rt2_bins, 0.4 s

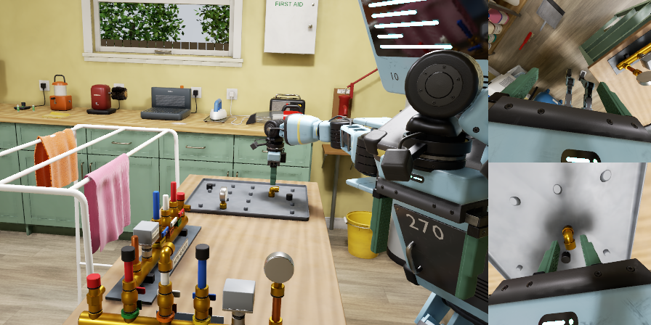R -27 -842 71, 0 0 -100, -60 -80 0, 39. L 487 210 323, 0 0 -100, 0 -100 0, 110. Base. Camera 904 504 556, -49 -83 -25, -87 50 4

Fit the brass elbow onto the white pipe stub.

0 131 129 103 128 128 128 165 128 128 128 128 128 128 0 128 128 128
